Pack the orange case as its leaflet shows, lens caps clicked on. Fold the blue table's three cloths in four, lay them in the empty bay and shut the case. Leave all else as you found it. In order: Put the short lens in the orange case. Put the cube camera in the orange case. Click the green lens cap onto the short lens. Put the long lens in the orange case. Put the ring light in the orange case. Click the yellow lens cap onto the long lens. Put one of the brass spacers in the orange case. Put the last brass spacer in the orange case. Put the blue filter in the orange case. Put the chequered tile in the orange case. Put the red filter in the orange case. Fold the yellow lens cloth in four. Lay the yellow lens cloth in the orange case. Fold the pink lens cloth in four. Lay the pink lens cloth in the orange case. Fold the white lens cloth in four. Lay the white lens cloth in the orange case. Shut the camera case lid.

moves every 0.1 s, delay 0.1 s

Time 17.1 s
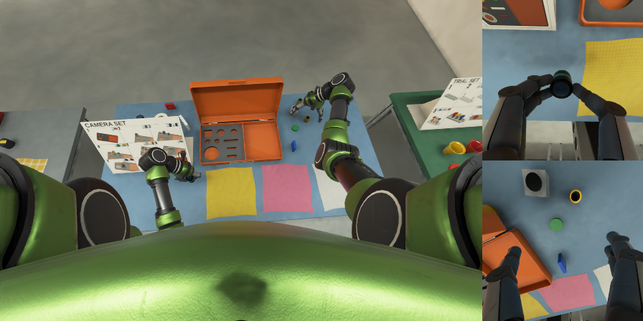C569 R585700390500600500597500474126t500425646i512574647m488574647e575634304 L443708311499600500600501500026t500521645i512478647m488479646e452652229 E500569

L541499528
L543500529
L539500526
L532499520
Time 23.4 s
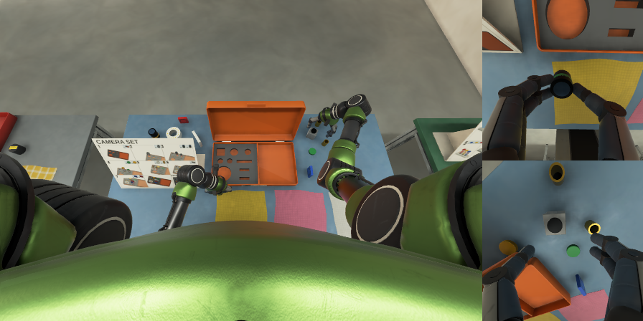C569 R597708375500600500590500457083t500449646i512549647m488549647e573642291 L470708295500600500600500492026t500522645i512479646m488480646e430647213 E500569

R498505516t500504500i500495500m500495500
R498503512500502500500t500501499i500498500m500498500
R498502507t500509499i500492500m500492500
Rt500502500i500498500m500498500
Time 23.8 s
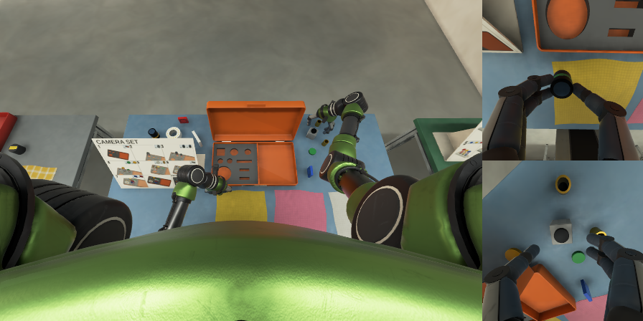C569 R596710380500600500589500455071t500456646i512544647m488544647e574639295 L470708295500600500600500492026t500522645i512479646m488480646e430647213 E500569

Rt500506500i500494500m500494500
Rt500497500i500501500m500501500
R500499499
hold
R500500499t500499500i500501500m500501500
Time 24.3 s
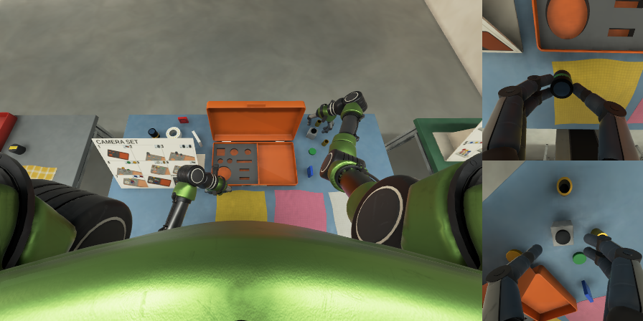C569 R596710380500600500589500455066t500458645i512541647m488541647e574638297 L470708295500600500600500492026t500522645i512479646m488480646e430647213 E500569

R499504499
R499510499
R499517499t500504500i500497500m500497500
R500523499t500503500
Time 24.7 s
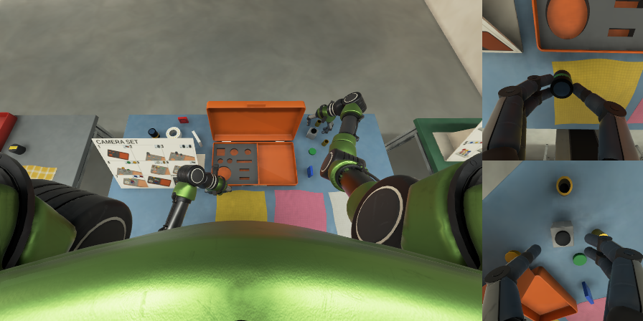C569 R596712380500600500589500455067t500458645i512541647m488541647e574638297 L470708295500600500600500492026t500522645i512479646m488480646e430647213 E500569

R500524499t500506500i500495500m500495500
R500523499t500501500i500498500m500498500
R499519499
R499514499
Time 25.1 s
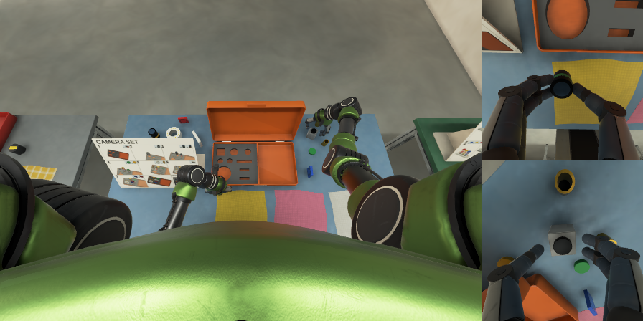C569 R596720380500600500589500455058t500462645i512538647m488538647e576636299 L470708295500600500600500492026t500522645i512478646m488480646e430647213 E500569

hold
hold
R499501499
hold
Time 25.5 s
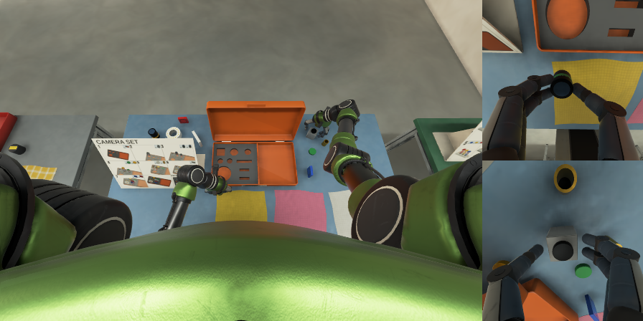C569 R596723380500600500589500455059t500461645i512538647m488538647e576634301 L470708295500600500600500492026t500522645i512479646m488480646e430647213 E500569

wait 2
Rt500504500i500496500m500496500
Rt500505500i500495500m500495500
Rt500505500i500495500m500495500
Rt500505500i500495500m500495500
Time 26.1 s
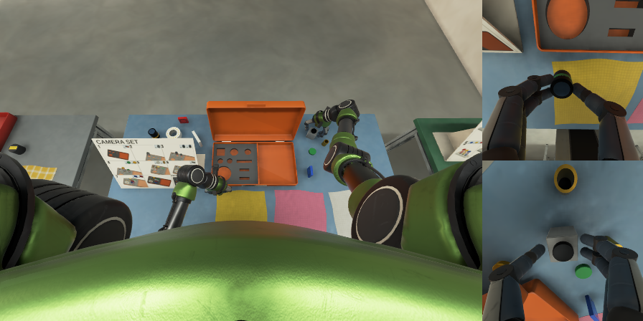C569 R596723381500600500589500455051t500465645i512534647m488534647e577634301 L470708295500600500600500492026t500522645i512478646m488480646e430647213 E500569

Rt500505500i500495500m500495500
Rt500505500i500495500m500495500
Rt500505500i500495500m500495500
Rt500502500i500498500m500495500
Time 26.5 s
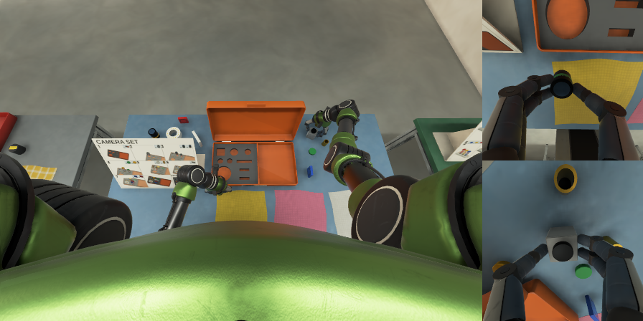C569 R596723381500600500589500455042t500470646i512529647m488529647e577634301 L470708295500600500600500492026t500522645i512479646m488480646e430647213 E500569

Rt500505499i500495499m500496499
Rt500512497i500491498m500491498
Rt500517494i500487496m500487496
Rt500516495
Rt500516495i500486496m500486496
hold
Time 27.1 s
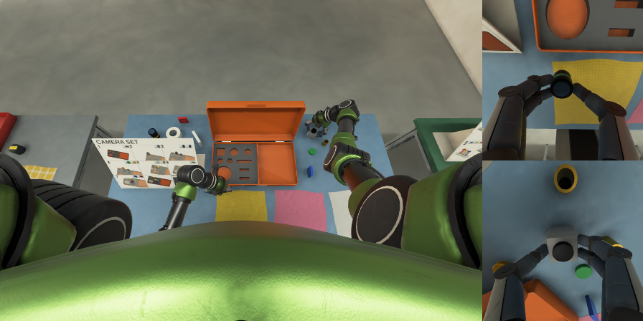C569 R596723381500600500589500455038t500472645i512528646m488528647e576634301 L470708295500600500600500492026t500522645i512479646m488480646e430647213 E500569

hold
R500492499
R500485499
R499475498
R498468494
R495467480501497499500
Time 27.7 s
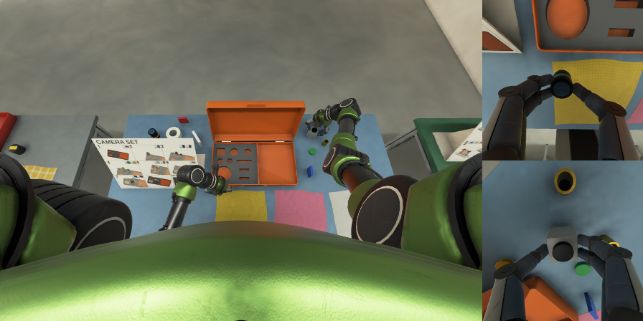C569 R596719380500600500589500455038t500472645i512528646m488528647e575637298 L470708295500600500600500492026t500522645i512478646m488480646e430647213 E500569

R492471462500493500500
R488478445500490500500
R485483436500488500500
R477487434500487500500
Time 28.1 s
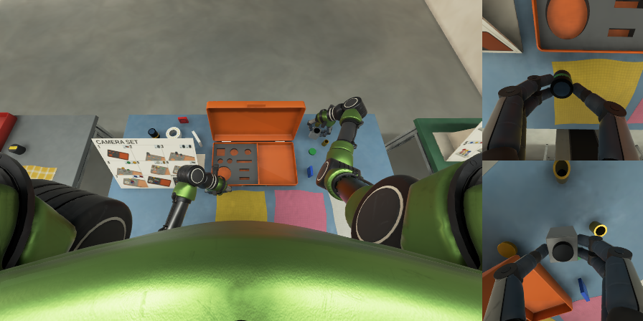C569 R594710369500600501592500461038t500472645i512528646m488528647e569646284 L470708294500600500600500492026t500522645i512479646m488480646e430647213 E500569

R468489438499487500500
R456492448499487500500
R446494459499488500500
R437496471499489500500
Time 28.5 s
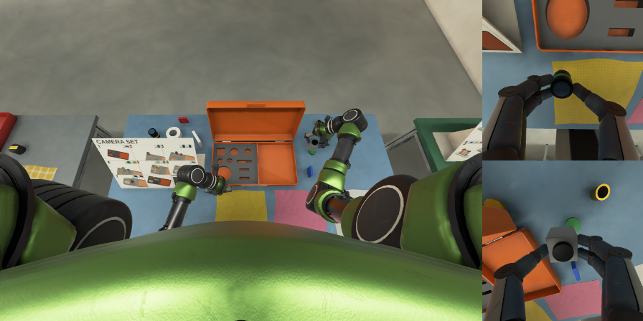C569 R584707352501600501597500474038t500472645i512528646m488528647e560652268 L470708295500600500600500492026t500522645i512479646m488480646e430647213 E500569

R432497481500491500500
R430498487500492501500
R429499491500493501500
R429499493500493501500
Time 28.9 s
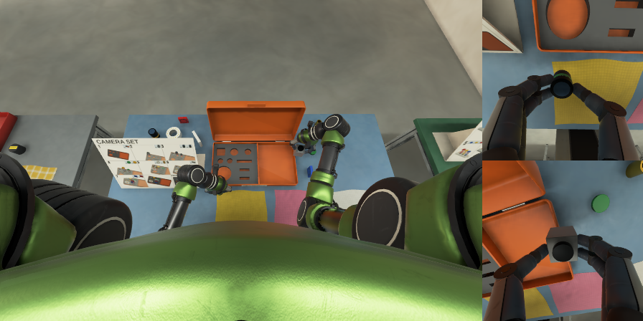C569 R566707346501600501598499483038t500472645i512528646m488528647e555654261 L471708295500600500600500492026t500522645i512479646m488480646e430647213 E500569

R428499494500493501500
R428499494500493501500
R428499494500494501500
R428499495500494501500
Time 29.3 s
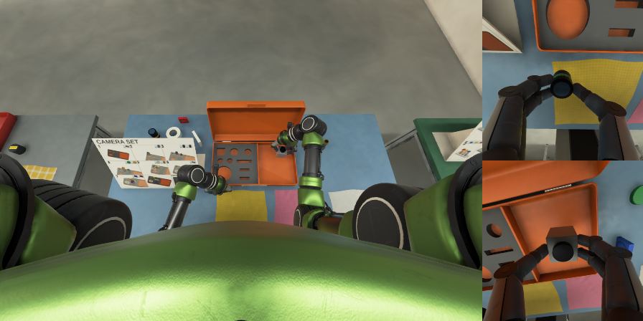C569 R541706344501600500600499491038t500472645i512528646m488528647e551654257 L471708295500600500600500492026t500522645i512479646m488480646e430647213 E500569

R428499496500494501500
R428499498500495501500
R429499501500496501500
R429499504500497501500
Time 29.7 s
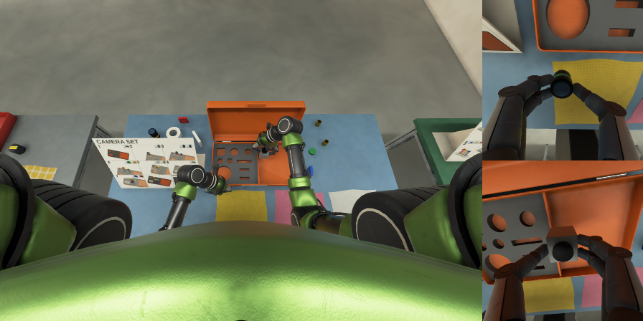C569 R522706344501600500600499497038t500472645i512528646m488528647e550654257 L471708295500600500600500492026t500522645i512479646m488480646e430647213 E500569

R429499507
R429499510
R429499512501499501500
R429499513
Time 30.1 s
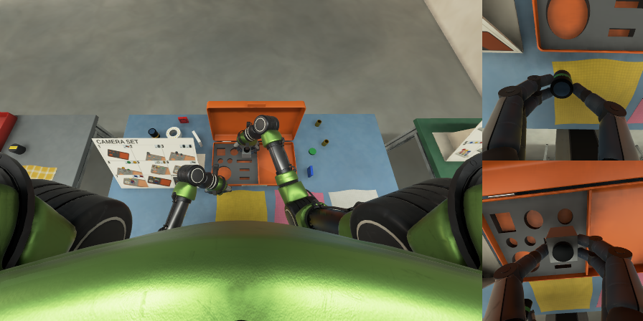C569 R500707346501600500600499499038t500472645i512528646m488528647e545653264 L471708295500600500600500492026t500522645i512479646m488480646e431647213 E500569

R431499513
R437503512
R446507511
R462510509
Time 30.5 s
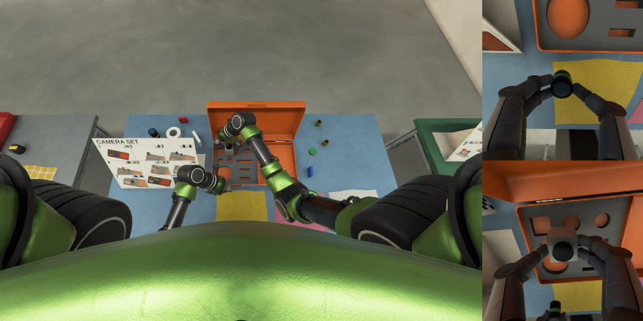C569 R479707350501600500600499500038t500472645i512528646m488528647e537650274 L471708295500600500600500492026t500522645i512479646m488480646e431647213 E500569

R476510506
R489507503
hold
hold
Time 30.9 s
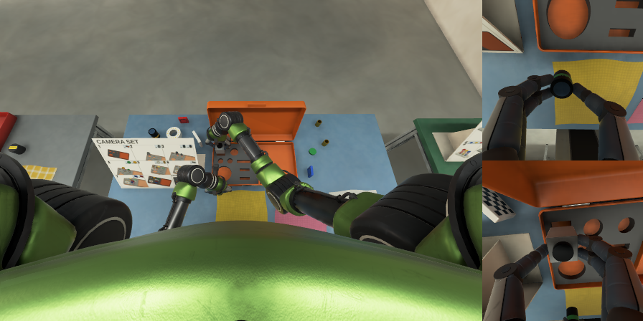C569 R468710352500600500600500500038t500472645i512528646m488528647e532647279 L471708295500600500600500492026t500522645i512479646m488480646e431647213 E500569

hold
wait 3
R501500500
hold
hold
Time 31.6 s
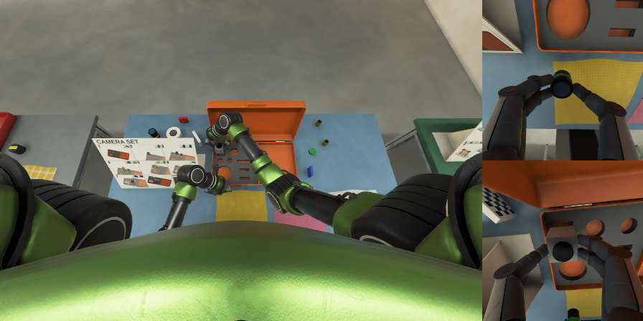C569 R468711353500600500600500500038t500472645i512528646m488528647e532647279 L471708295500600500600500492026t500522645i512479646m488480646e431647213 E500569

R501499499
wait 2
R501501499
R501504500499500499500
R501507500
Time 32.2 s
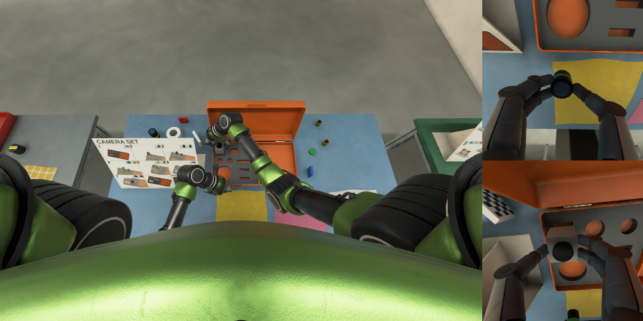C569 R468711353500600500600500500038t500472645i512528646m488528647e532647280 L471708295500600500600500492026t500522645i512479646m488480646e431647213 E500569

R501510501498500498500
R501510500
R501509500
R501507499
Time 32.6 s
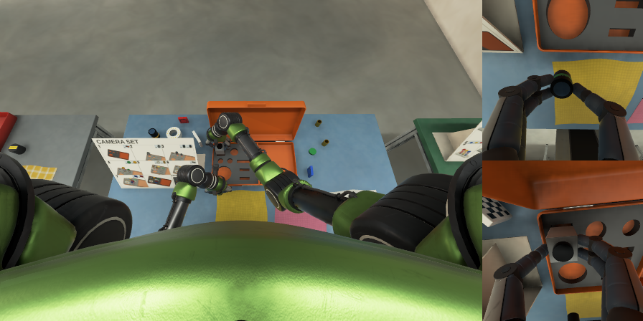C569 R468714353502600498600498500038t500472645i512528646m488528647e531646281 L471708295500600500600500492026t500522645i512479646m488480646e431647213 E500569

R501505499
hold
hold
hold
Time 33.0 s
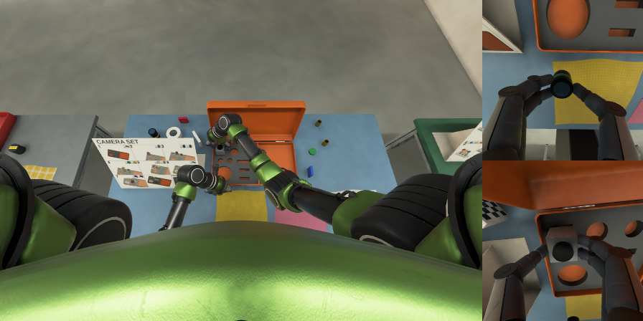C569 R469716353502600498600498500038t500472645i512528646m488528647e530646282 L471708295500600500600500492026t500522645i512479646m488480646e431647213 E500569

hold
R500500500
hold
R500502500
R500503499
R500504499
R500504499
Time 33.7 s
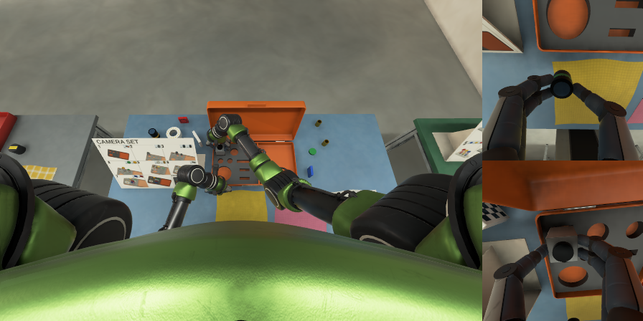C569 R468717353502600498600498500038t500472645i512528646m488528647e530646282 L471708295500600500600500492026t500522645i512479646m488480646e431647213 E500569

R500504499
hold
R501502499
hold
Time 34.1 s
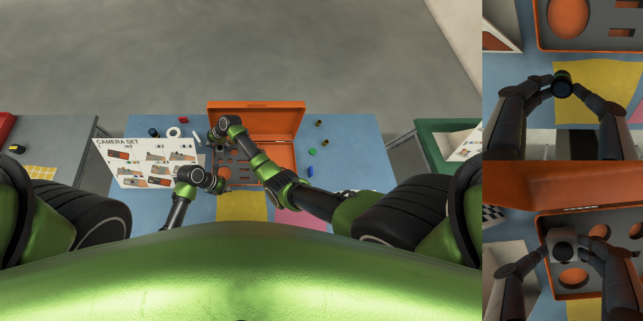C569 R468718353502600498600498500038t500472645i512528646m488528647e530646282 L471708295500600500600500492026t500522645i512479646m488480646e431647213 E500569

R501500499
hold
hold
R501501499
R501503499
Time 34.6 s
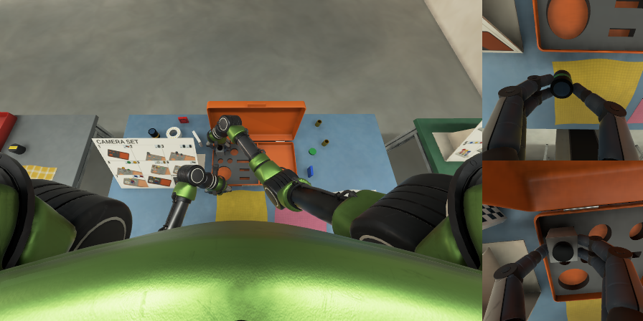C569 R468719353502600498600498500038t500472645i512528646m488528647e530646282 L471708295500600500600500492026t500522645i512479646m488480646e431647213 E500569

R501505499
R500505499
R500504499
hold
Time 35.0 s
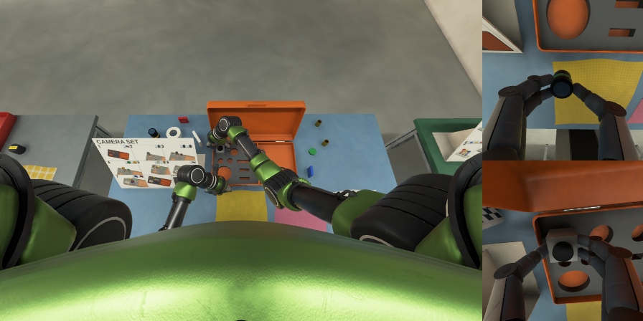C569 R468721353502600498600498500038t500472645i512528646m488528647e530646283 L471708295500600500600500492026t500522645i512479646m488480646e431647213 E500569

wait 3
Rt500508498i500493498m500492498
Rt500499500i500499500m500499500
Rt500499500i500502500m500502500
Rt500498500i500503500m500503500
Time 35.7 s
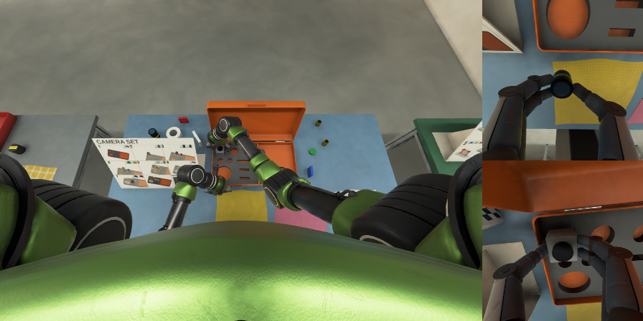C569 R468721353502600498600498500041t500470645i512529647m488528647e530646283 L471708295500600500600500492026t500522645i512479646m488480646e431647213 E500569

Rt500497500i500504500m500504500
Rt500493500i500506500m500506500
hold
hold
